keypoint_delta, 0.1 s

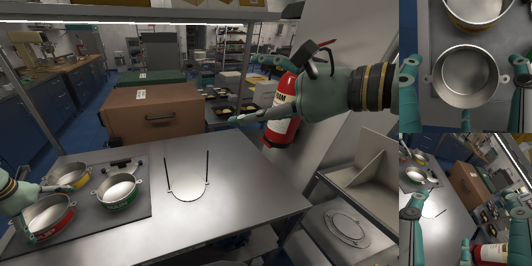R 123 119 316, -59 36 72, 67 -27 69, 142, tips 0 -82 147, 71 41 147, -71 41 147. L -521 490 283, -9 97 22, 63 -12 77, 142, tips 0 91 142, 79 -45 142, -79 -45 142. Base. Camera 570, 0 55 84, 100 0 0

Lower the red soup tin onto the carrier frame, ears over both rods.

R500500500500500499500500499 L500529500499500499499500499t500500500i500500500m500500500 B500500500
